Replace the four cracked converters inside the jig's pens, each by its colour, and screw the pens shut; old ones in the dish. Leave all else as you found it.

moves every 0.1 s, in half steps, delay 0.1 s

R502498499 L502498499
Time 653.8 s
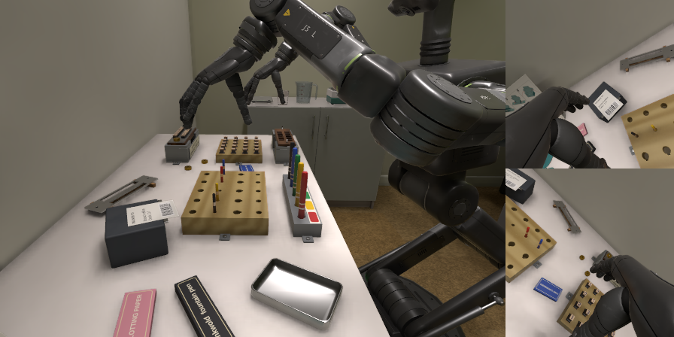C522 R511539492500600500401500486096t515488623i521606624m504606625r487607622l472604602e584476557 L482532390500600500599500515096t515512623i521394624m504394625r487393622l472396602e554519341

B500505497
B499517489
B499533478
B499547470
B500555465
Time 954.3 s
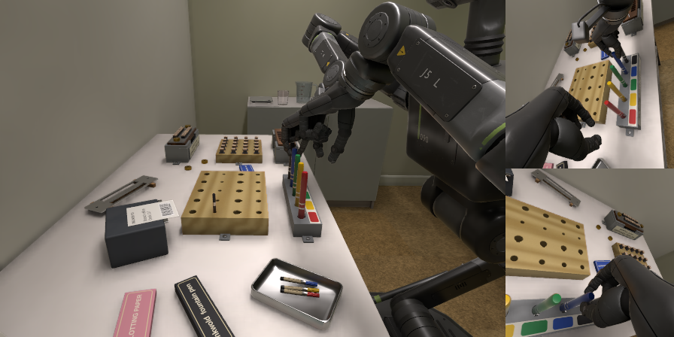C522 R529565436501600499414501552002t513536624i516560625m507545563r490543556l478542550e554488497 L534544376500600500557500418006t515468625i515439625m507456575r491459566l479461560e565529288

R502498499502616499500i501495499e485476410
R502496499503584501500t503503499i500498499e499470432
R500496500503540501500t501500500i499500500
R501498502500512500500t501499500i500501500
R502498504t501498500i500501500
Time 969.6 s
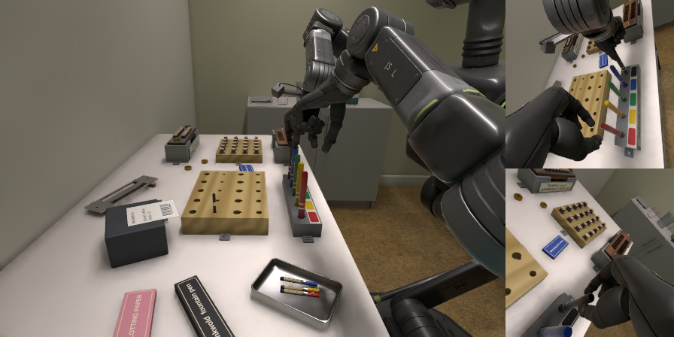C522 R529564450500600500471500596004t516533624i515561626m506544574r490540566l478539559e554485494 L534544390500600500557500417006t515468625i515439625m507456575r491459566l479461560e554527298

R504498503500386500500t500507498
R504498500500382500500t500508498m500500497r500500497e555524600
R503498501500382500500m500500497r500500497l501500498
R503498501500386500500m500500497r500500497l500500498e578548611
R503498501498390501500m500500497r500500497l500500498
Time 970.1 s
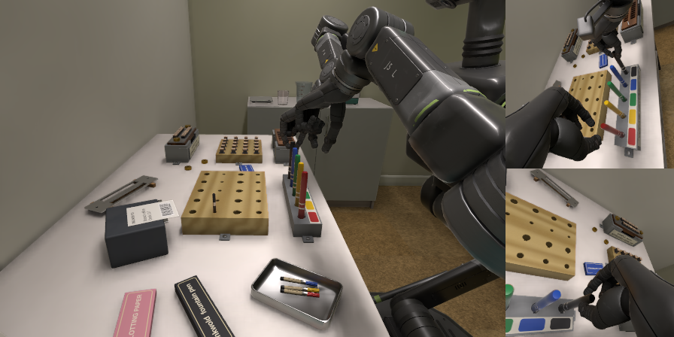C522 R529564450500600500406500533002t516534624i517558625m506544570r490540562l479539556e566489515 L534544390500600500557500417006t515468625i515439625m507456575r491459566l479461560e554527298

R503498501498396501500m500500497r500500497l500500498e577554581
R501498502498404501500
R501498502500414500500m500500497r500501498l500501498
R500498500499420498500
R500496500497422499500t501506498m500500497
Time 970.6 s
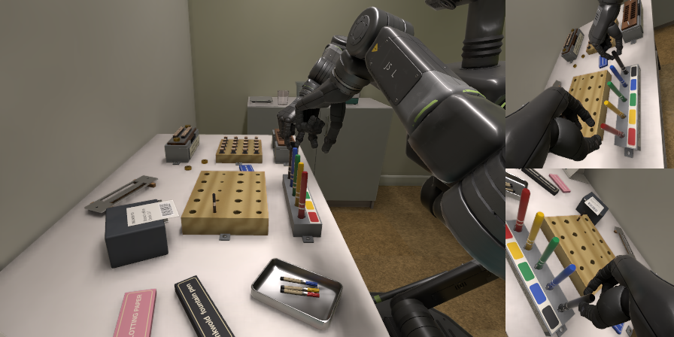C522 R529564450500600501415500447002t516534624i517559625m506544566r491540558l479540553e583501533 L534544390500600500557500418006t515468625i515439625m507456575r491459566l479461560e554528298

R498496501497422499500m500501498r499501499l500501499e497544512
R500498500498422501500
R500498500499416498500
R500496500499410498500r500501499l500501499
R500496500499400498500
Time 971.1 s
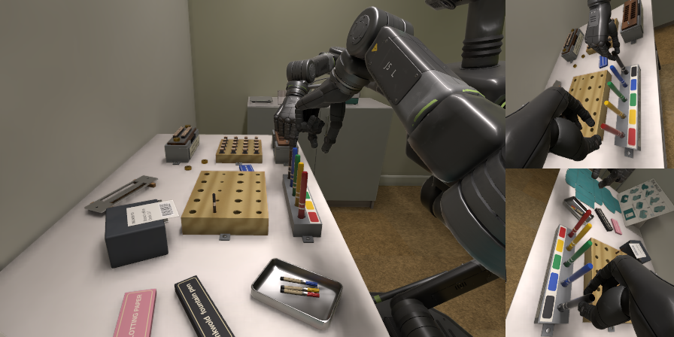C522 R529564450499600501469501405003t516534624i517559625m506545563r490541557l478541552e581510535 L534544390500600500557500418006t515468625i515439625m507456575r491459566l479461560e554528298

R502498499499392498500e429510456
R501498497499386498500
R501496497499382498500e413500428
R501496497501382497500
R501496497502384499500e424498418
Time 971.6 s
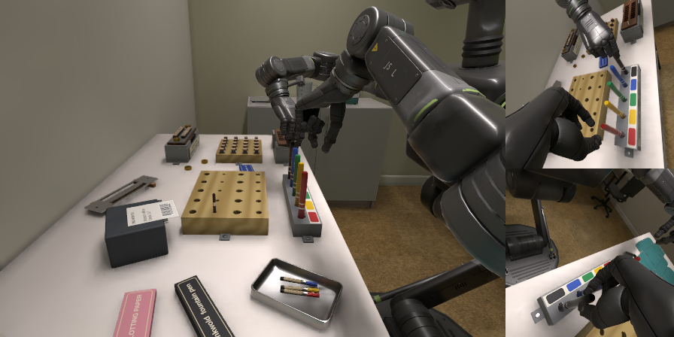C522 R529564450499600500560500420003t516534624i517559625m506545563r490542556l478542551e564513524 L534544390500600500557500418006t515468625i515439625m507456575r491459566l479461560e554527298

R501498497502380499500
R501496497502382499500e443494421
R502496499501408497500t500503499i500496499r500501500e462484438
R502496499501454497500t500499500i500499500r500500499
R502496499502510499500i500501500r500499500
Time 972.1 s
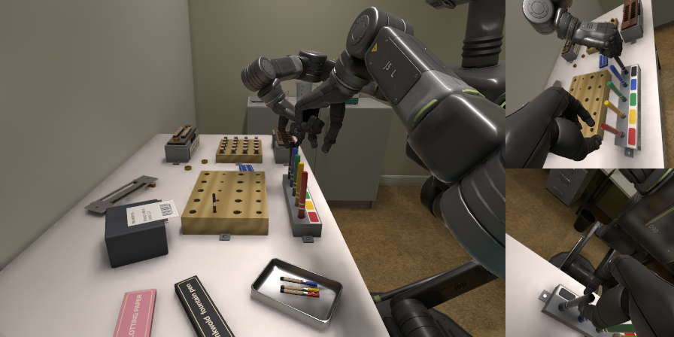C522 R529564450499600499600501504003t516534624i517559625m506545563r490542556l478542551e549512506 L534544390500600500557500418006t515468625i515439625m507456575r491459566l479461560e554527298

R502498499502564499500t500498500i500501500r500499500e519502531
R503498501500596500500i500502500
R503498501500606500500r500501500e547500564
R503496501500608500500
R503496501500606500500e565500569
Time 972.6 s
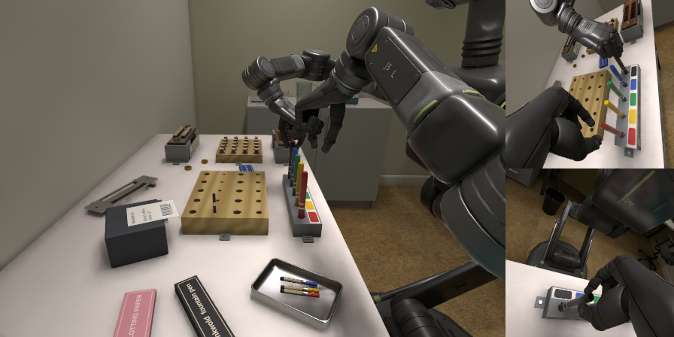C522 R529564450500600500589500454007t516532624i516562626m506545563r490541556l478542551e555511515 L534544390500600500557500418006t515468625i515439625m507456575r491459566l479461560e554527298

R503498501498608501500m500500502r500499502l500499501
R502498499498608501500t499499501i499501500m500501504r500498506l501498505e575492562
R502498499498608501500m500500505l500499504
R502498499500604500500t499499500i499501500m500499508l501498504
R502498499498600501500t499499500r500500502l501498503e563476530
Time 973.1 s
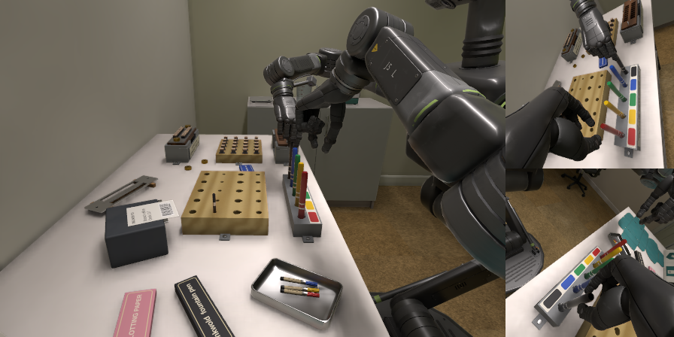C522 R529564450500600501515501401008t516531625i516563626m506545566r490540561l478540555e573510530 L534544390500600500557500418006t515468625i515439625m507456575r491459566l479461560e554528298

R504496498498588501500m500500503r500500502l501499503
R504496498498582501500m500500502r500500502
R501496497500558500500r500500502l500500502e516476501
Rr500500502
R501498497500506500500m500500501
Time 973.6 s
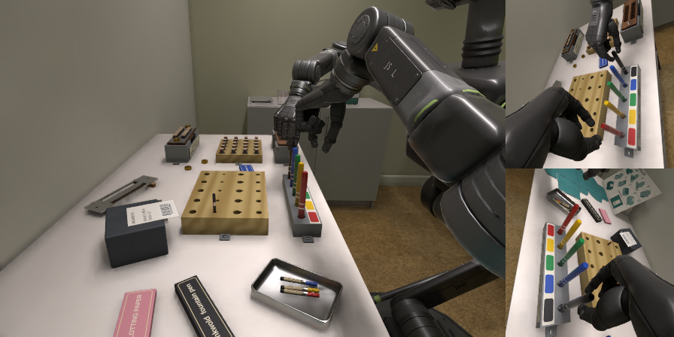C522 R529564450500600500444500417009t515530625i515563626m506544573r490540564l479539558e584504535 L534544390500600500556500417006t515468625i515439625m507456575r491459566l479461560e554527298

hold
hold
R503498501500530500500
R503498501500560500500e499496498
R502498499500578500500e481512493
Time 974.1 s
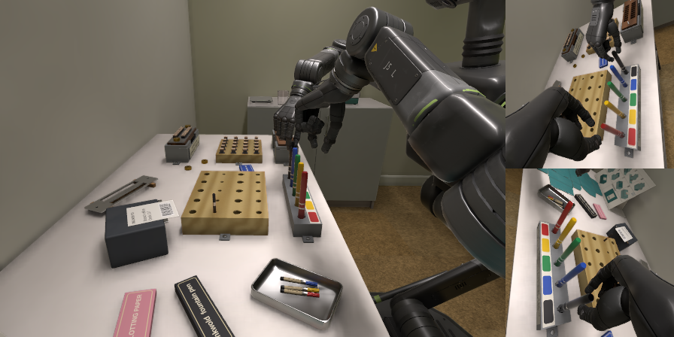C522 R529564450500600500436500423009t515530625i515563626m506544574r490540565l479539559e584503535 L534544390500600500557500418006t515468625i515439625m507456575r491459566l479461560e554527298

R501498497500586500500
R499498498500592500500
R499496498500598500500
R502496499500606500500
R502498499502608499500e417448408
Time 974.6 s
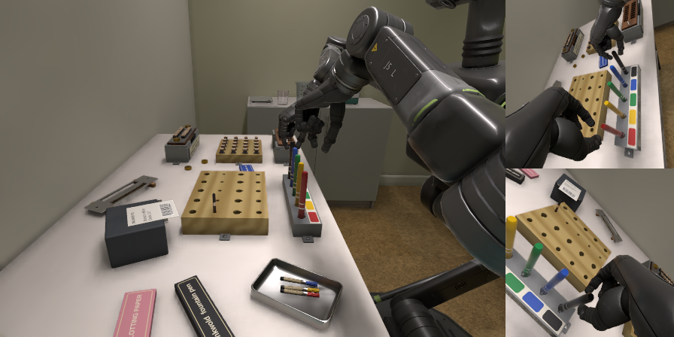C522 R529564450500600500401500489009t515530625i515563626m506544574r490540565l479539559e575500528 L534544390500600500557500418006t515468625i515439625m507456575r491459566l479461560e554527298

R502498499502608499500
R502498499502608499500e432462397
R502498499502608499500
R502498499502610499500e459466407
R504500500502604499500t500503500i500497500e475462417
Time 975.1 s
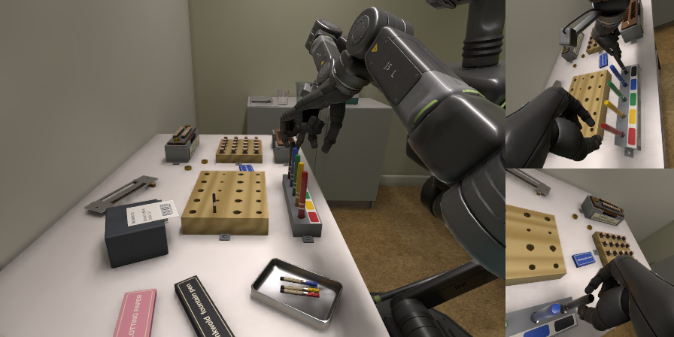C522 R529564450500600499433500574009t515530625i515563626m506544574r490540565l479539559e557491505 L534544390500600500557500418006t515468625i515439625m507456575r491459566l479461560e554527298

R503498501500568500500t500506500i500494500
R503498501
R504498503500502500500t500505500i501494500e502494495
R503498501500490500500t500503499i501495499
R501498502500454500500t501507497i502492497m500500498r500500499l500501499
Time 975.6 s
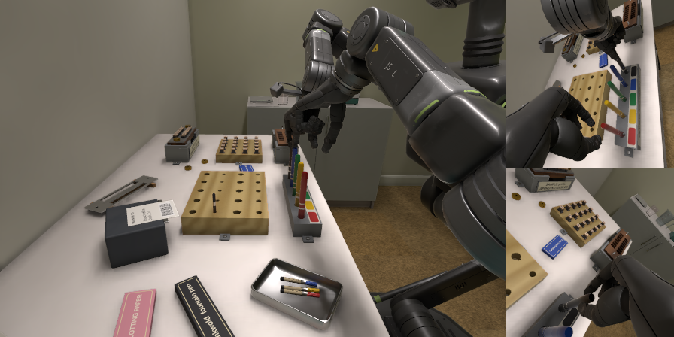C522 R529564450500600500476500597003t515534625i515560626m506544574r490540565l479539559e554485494 L534544390500600500557500417006t515468625i515439625m507456575r491459566l479461560e554527298

R500498500500414500500t501510496i502490496m500500497r500500497l501500497
R503498501500390500500m500500497e542504575
R503498501500384500500t501510497i501490497m500500497r500500497l501501497
R503498501500382500500m500500497r500500497l501500497
R503498501498382501500m500500497e578550616
